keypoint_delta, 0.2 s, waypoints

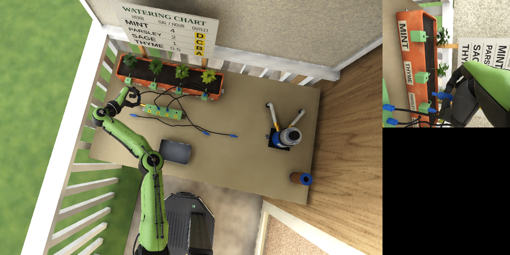R -251 1023 311, 79 60 10, -11 -2 99, 2, tips 17 34 107, 20 56 108, 6 45 63, -10 44 55. Base. Camera 1234, -1 99 16, 100 1 0

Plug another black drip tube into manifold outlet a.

R510552495509484507510485498t501508496i500492496m500500500r500499501
